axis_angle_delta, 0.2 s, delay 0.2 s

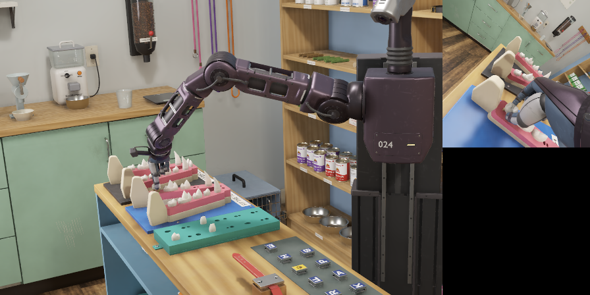R 41 -703 80, 0 0 -100, -88 -47 0, 8, tips 13 25 105, 13 53 106, 6 37 58, -8 34 51, -18 33 46. Base. Camera 1787 19 712, -92 -27 -27, -27 96 -5

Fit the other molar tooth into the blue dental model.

position: 0.0 0.0 -1.1; rotation: -0.90 -0.07 0.43 0.1; gripper: 0.0; thumb: 0.0 0.5 -0.1; index: 0.1 -0.6 -0.2; middle: 0.0 0.0 0.0; ring: 0.0 0.0 0.0; little: 0.0 0.0 0.0
base: 0.0 0.0 0.0
